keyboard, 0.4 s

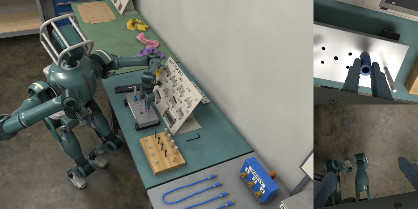R -314 893 752, 0 100 0, -61 0 -79, 110. L -8 1022 1079, 0 100 0, 38 0 -92, 18. Base. Camera 1140, 3 68 73, 100 -5 0

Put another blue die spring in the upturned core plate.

L> f4 x18
